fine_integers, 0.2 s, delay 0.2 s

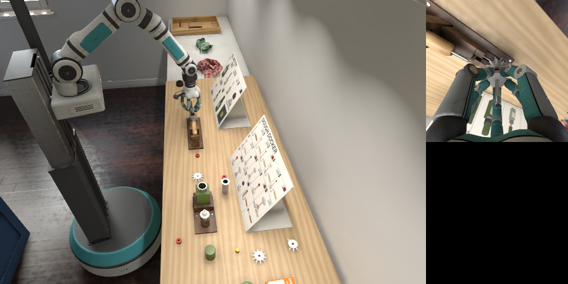R 599 32 106, -1 0 -100, 55 84 0, 30, tips 0 -22 147, 21 -7 147, 14 19 147, -13 18 146, -21 -7 147. Base. Camera 271 -1272 1059, 24 70 -67, 94 -34 -2
59871,3190,10646,-8949,-30046,15,2962,0,-2224,14715,2110,-651,14689,1371,1920,14691,-1323,1831,14627,-2148,-676,14685,0,0,0

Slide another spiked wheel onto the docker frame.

59867,3169,8638,-8958,-30070,-19,3179,0,-2325,14711,2214,-653,14691,1375,2024,14692,-1325,1937,14629,-2257,-676,14686,-1,0,0
